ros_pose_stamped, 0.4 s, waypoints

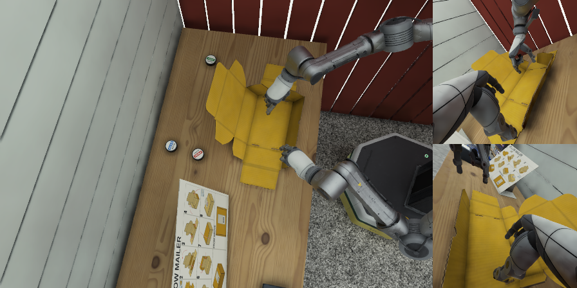R 710 150 79, 0 1 -100, 38 92 0, 49, tips 11 6 134, 16 95 136, 7 47 80, -11 43 71. L 574 348 119, 30 -13 -95, -87 38 -32, 56, tips 11 -1 134, 16 -100 135, 7 -47 80, -11 -43 71. Base. Camera 570 771 1388, 21 -27 -94, -89 -45 -7
right_pose: {position: {x: 0.7105, y: 0.1497, z: 0.0792}, orientation: {x: -0.194, y: -0.981, z: -0.002, w: 0.002}}
right_gripper: {position: 0.0486}
right_thumb: {thumb_x: 0.0113, thumb_y: 0.0060, thumb_z: 0.1341}
right_index: {index_x: 0.0161, index_y: 0.0950, index_z: 0.1356}
right_middle: {middle_x: 0.0068, middle_y: 0.0466, middle_z: 0.0803}
right_ring: {ring_x: -0.0106, ring_y: 0.0434, ring_z: 0.0713}
left_pose: {position: {x: 0.5737, y: 0.3484, z: 0.1186}, orientation: {x: -0.540, y: 0.826, z: -0.136, w: 0.091}}
left_gripper: {position: 0.0562}
left_thumb: {thumb_x: 0.0105, thumb_y: -0.0011, thumb_z: 0.1337}
left_index: {index_x: 0.0165, index_y: -0.1002, index_z: 0.1352}
left_middle: {middle_x: 0.0067, middle_y: -0.0468, middle_z: 0.0803}
left_ring: {ring_x: -0.0106, ring_y: -0.0434, ring_z: 0.0710}
base: {forward: 0.0000, left: 0.0000, turn_left: 0.000}

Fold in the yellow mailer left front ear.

right_pose: {position: {x: 0.7109, y: 0.1521, z: 0.0174}, orientation: {x: -0.195, y: -0.981, z: 0.001, w: 0.001}}
right_gripper: {position: 0.0468}
right_thumb: {thumb_x: 0.0116, thumb_y: 0.0079, thumb_z: 0.1331}
right_index: {index_x: 0.0162, index_y: 0.0938, index_z: 0.1347}
right_middle: {middle_x: 0.0068, middle_y: 0.0476, middle_z: 0.0804}
right_ring: {ring_x: -0.0111, ring_y: 0.0434, ring_z: 0.0716}
left_pose: {position: {x: 0.5676, y: 0.3521, z: 0.1166}, orientation: {x: -0.547, y: 0.820, z: -0.141, w: 0.093}}
left_gripper: {position: 0.0554}
left_thumb: {thumb_x: 0.0108, thumb_y: -0.0010, thumb_z: 0.1337}
left_middle: {middle_x: 0.0067, middle_y: -0.0469, middle_z: 0.0807}
left_ring: {ring_x: -0.0106, ring_y: -0.0434, ring_z: 0.0711}
base: {forward: -0.0001, left: -0.0001, turn_left: 0.000}
